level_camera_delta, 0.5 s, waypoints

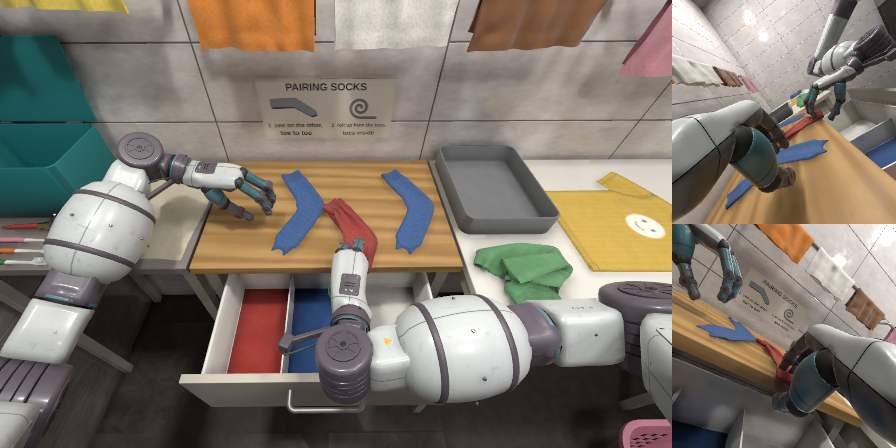R 28 561 371, 9 79 61, 13 -62 77, 40, tips 21 28 153, 30 88 155, 6 90 155. L -187 507 499, 50 86 0, -86 50 0, 36, tips 21 -30 154, 30 -86 155, 6 -86 155. Base. Head 0 48. Camera 1408, 0 74 67, 100 0 0

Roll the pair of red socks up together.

R500508489518497498496t500500500i499499499m501492498 L500501500500500500501t500500500i500500500m500500500 B500500500 E500499
